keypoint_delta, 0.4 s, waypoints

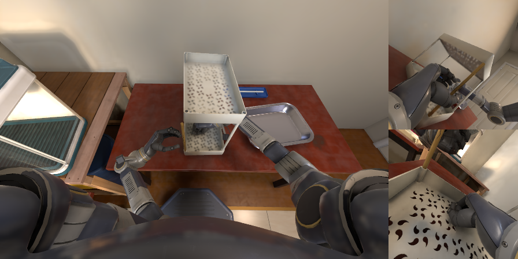R 7 670 383, -36 93 1, -93 -36 11, 0, tips 34 69 98, 21 43 63, 6 40 64, -10 37 59, -22 37 54. L -69 494 248, 99 -12 -9, -5 29 -96, 30, tips 14 -24 124, 22 -70 126, 4 -70 125, -13 -70 121, -27 -72 110. Base. Head 0 59. Camera 1272, 0 86 52, 100 0 0

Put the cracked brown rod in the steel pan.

R498515496502500503502500503t497493507i500499500m500500500r500500500l500500500 L507501502501504517499513491t501493498i499506498m500502500r500503500l500504500 B501500500 E501500
